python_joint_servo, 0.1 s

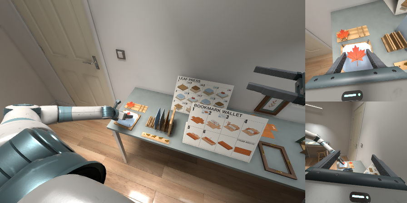R joints 47 16 -7 97 -83 83 -38, 658 -60 574, 11 99 -10, 99 -11 0, 128. L joints 5 69 -41 99 21 -33 -119, 549 558 72, 63 8 -77, 14 -99 0, 82. Torso joints 905. Base. Camera 125 46 834, 60 39 -70, 54 -84 0
right.servo_j([0.816, 0.283, -0.115, 1.684, -1.445, 1.440, -0.660])
right.gripper.move(0.128)
left.servo_j([0.091, 1.203, -0.712, 1.722, 0.362, -0.574, -2.072])
left.gripper.move(0.082)
torso.move(0.905)
base.move(0.000, 0.000, 0.000)

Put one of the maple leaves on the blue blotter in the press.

left.servo_j([0.088, 1.164, -0.720, 1.671, 0.335, -0.548, -2.076])
